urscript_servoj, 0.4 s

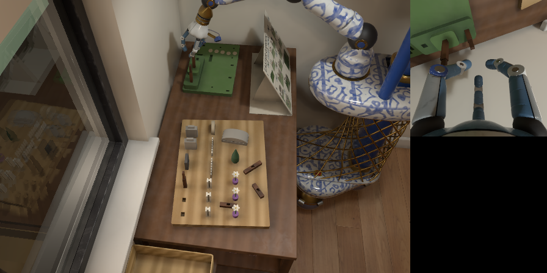R joints 11 54 25 51 -14 56 -39, 762 38 231, 36 16 -92, 64 67 37, 31, tips 0 -24 146, 21 12 146, -20 12 146. Torso joints 547. Base. Camera 483 1300 1299, 11 -60 -79, -99 -14 -4
servoj([0.1895, 0.9496, 0.4398, 0.8935, -0.2377, 0.9759, -0.6726])
rq_move(199)
set_thumb([0.000, -0.024, 0.146])
set_index([0.021, 0.012, 0.146])
set_middle([-0.020, 0.012, 0.146])
set_torso([0.547])
set_base([0.000, 0.000, 0.0000])

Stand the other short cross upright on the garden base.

servoj([0.0425, 0.8662, 0.3279, 1.0810, -0.2150, 0.7746, -0.2362])
set_index([0.021, 0.012, 0.147])
set_middle([-0.021, 0.012, 0.146])
